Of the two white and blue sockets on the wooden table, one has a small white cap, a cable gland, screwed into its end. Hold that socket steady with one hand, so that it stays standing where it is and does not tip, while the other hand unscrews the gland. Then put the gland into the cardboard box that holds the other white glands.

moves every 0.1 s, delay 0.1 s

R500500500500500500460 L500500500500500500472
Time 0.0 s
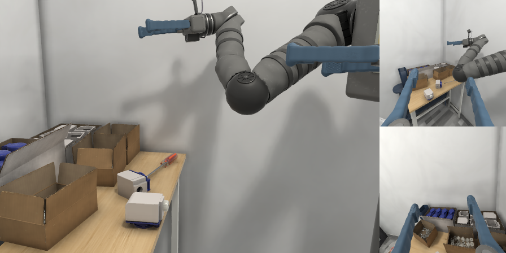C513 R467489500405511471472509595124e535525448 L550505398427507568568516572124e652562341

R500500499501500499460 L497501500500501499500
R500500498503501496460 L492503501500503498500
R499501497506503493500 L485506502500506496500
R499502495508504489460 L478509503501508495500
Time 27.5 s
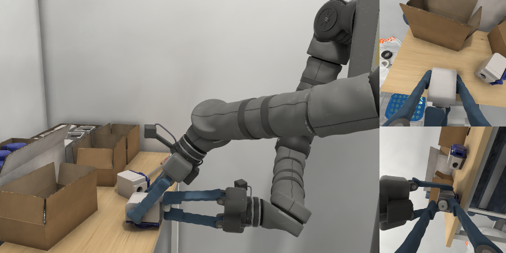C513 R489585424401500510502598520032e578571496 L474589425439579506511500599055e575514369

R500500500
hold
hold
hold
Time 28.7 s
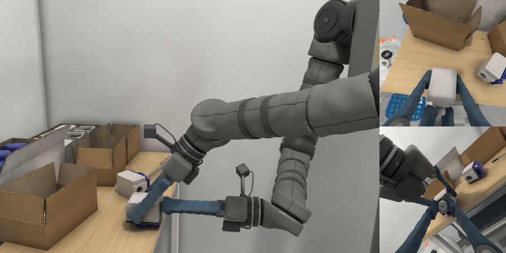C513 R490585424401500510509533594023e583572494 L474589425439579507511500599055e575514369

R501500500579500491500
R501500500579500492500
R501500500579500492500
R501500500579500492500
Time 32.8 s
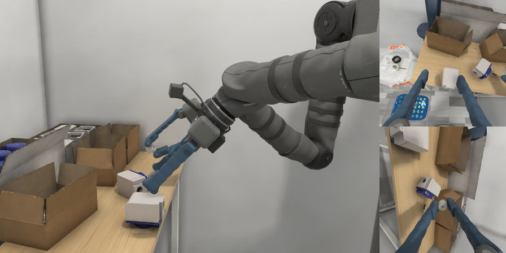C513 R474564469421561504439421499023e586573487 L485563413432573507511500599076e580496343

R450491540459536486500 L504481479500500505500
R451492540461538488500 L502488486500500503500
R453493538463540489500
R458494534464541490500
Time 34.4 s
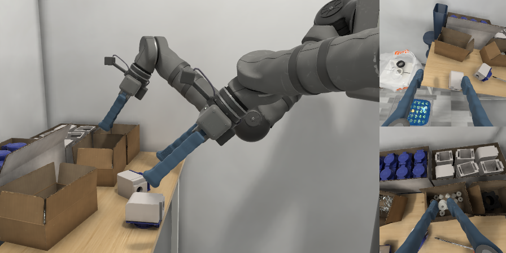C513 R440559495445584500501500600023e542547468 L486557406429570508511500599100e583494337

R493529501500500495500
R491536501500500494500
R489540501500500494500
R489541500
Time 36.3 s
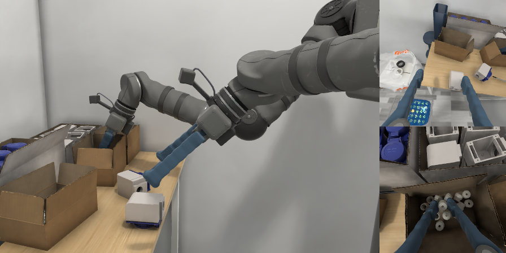C513 R433586495453588500501500600023e541547470 L486557406429570508511500599100e583494337

hold
hold
R500499500
R502492500
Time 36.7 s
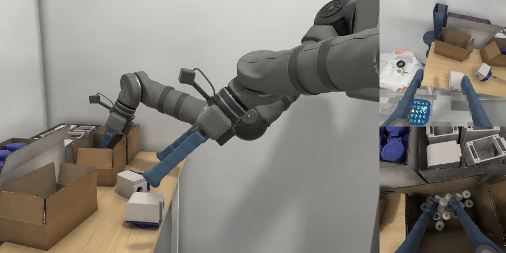C513 R432586495453588500501500600036e541547470 L486557406429570508511500599100e583494337

R505484500
R509473500
R512465500500500501500
R515457500500500505500
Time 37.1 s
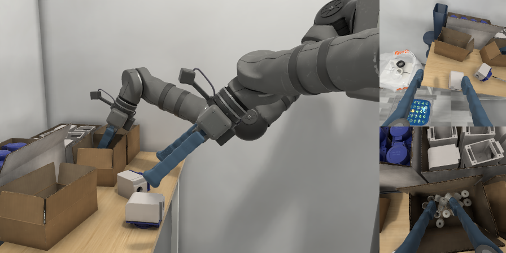C513 R434581495453588500501500600036e541547469 L486557406429570508511500599100e583494337

R519453499500500509500
R520454499500500512500
R520457500501500514540
R518462500501500513540
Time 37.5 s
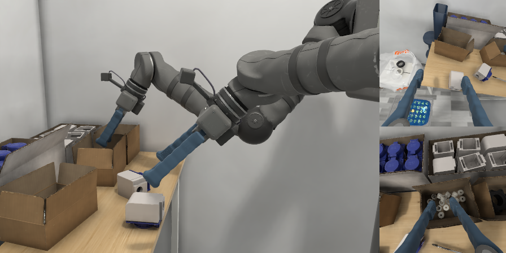C513 R440566495444583500501500600036e546550466 L486557406429570508511500599100e583494337

R517467500500500512540
R514472500500500510540
R511478500500500509540
R507486500500500506533
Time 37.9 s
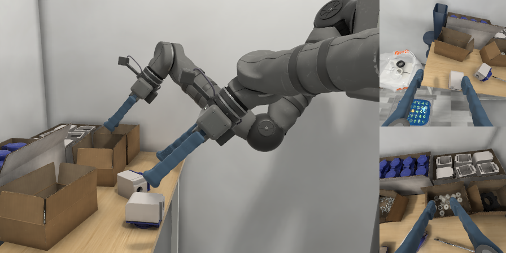C513 R445556495433575501501500600059e552553463 L486557406429570508511500599100e583494337

hold
R501498500
hold
hold
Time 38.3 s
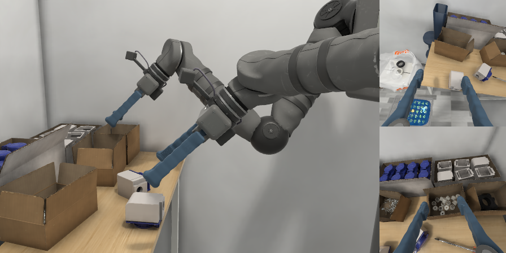C513 R447553495430572501501500600080e553554463 L486557406429570508511500599100e583494337

hold
hold
hold
hold
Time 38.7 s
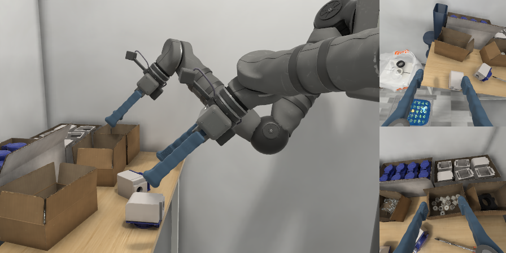C513 R447553495430572501501500600080e553554463 L486557406429570508511500599100e583494337

hold
hold
hold
hold
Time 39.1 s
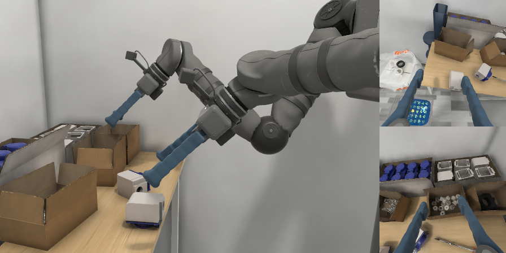C513 R447553495430572501501500600080e553554463 L486557406429570508511500599100e583494337

done
